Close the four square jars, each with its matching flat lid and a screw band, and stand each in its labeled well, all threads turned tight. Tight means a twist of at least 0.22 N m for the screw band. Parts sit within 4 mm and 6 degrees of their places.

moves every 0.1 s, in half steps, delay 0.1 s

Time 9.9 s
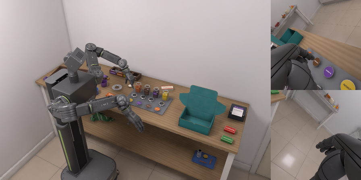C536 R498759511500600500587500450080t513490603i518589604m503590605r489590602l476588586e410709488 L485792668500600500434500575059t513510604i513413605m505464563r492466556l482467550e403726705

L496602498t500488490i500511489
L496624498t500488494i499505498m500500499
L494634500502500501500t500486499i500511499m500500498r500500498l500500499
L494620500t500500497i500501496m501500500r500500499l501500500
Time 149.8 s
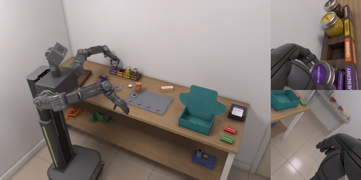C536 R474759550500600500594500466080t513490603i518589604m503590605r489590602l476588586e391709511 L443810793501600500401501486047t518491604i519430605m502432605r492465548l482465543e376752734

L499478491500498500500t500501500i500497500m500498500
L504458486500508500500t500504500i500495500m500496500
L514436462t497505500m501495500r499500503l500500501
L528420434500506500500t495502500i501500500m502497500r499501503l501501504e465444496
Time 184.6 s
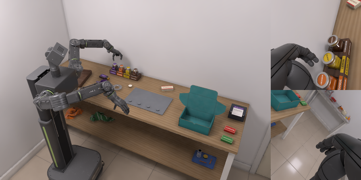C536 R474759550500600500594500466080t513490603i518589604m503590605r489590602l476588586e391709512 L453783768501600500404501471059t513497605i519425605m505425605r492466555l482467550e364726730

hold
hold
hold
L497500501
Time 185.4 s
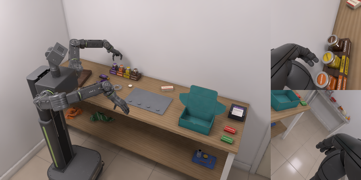C536 R474759550500600500594500466080t513490603i518589604m503590605r489590602l476588586e391709512 L453783768501600500404500471059t513497605i519425605m505425605r492466555l482467550e364726730

hold
hold
hold
hold
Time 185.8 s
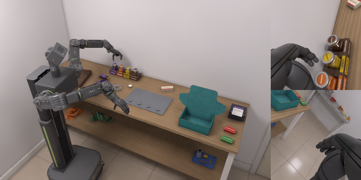C536 R474759550500600500594500466080t513490603i518589604m503590605r489590602l476588586e391709512 L453783768501600500404501471059t513497605i519425605m505425605r492466555l482467550e364726730

hold
hold
hold
hold
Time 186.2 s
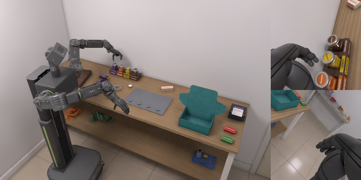C536 R474759550500600500594500466080t513490603i518589604m503590605r489590602l476588586e391709512 L453783768501600500404501471059t513497605i519425605m505425605r492466555l482467550e364726730

done
